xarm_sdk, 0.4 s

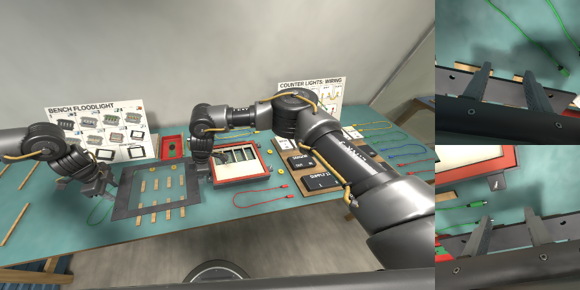R 482 52 960, -2 12 -99, -99 -16 0, 48. L 430 384 959, 1 -11 -99, 99 16 -1, 48. Base. Camera 131 -4 1533, 67 -3 -74, -5 -100 0
right.set_servo_cartesian([482.2, 52.1, 960.4, 180.0, 6.7, -81.1])
right.set_gripper_position(371)
left.set_servo_cartesian([430.0, 383.6, 959.5, -179.6, 6.6, 99.1])
left.set_gripper_position(372)
base.move(0.0, 0.0, 0.0)

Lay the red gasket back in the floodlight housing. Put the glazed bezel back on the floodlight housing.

right.set_servo_cartesian([507.5, -9.8, 962.4, 179.9, 8.1, -81.2])
left.set_servo_cartesian([459.8, 307.6, 962.2, -179.9, 8.1, 98.6])
base.move(-0.1, 0.0, 0.0)
